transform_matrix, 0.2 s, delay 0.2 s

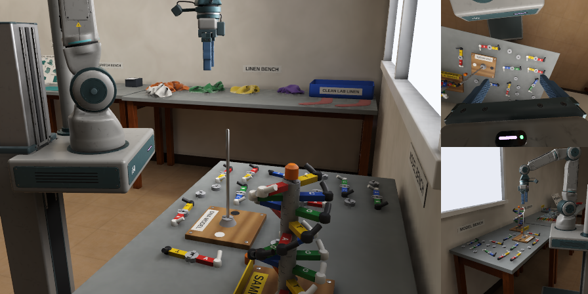R 364 89 1169, 0 0 -100, 0 100 0, 110. Base. Camera 445 -1032 1253, -4 96 -28, 100 4 -1
matrix: -1.000 0.000 -0.001 0.364 0.000 1.000 0.000 0.089 0.001 0.000 -1.000 1.169; gripper: 0.110
base: 0.000 0.000 0.000

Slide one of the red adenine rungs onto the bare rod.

matrix: -1.000 0.000 0.000 0.364 0.000 1.000 0.000 0.089 0.000 0.000 -1.000 1.168
base: 0.028 -0.001 -0.070
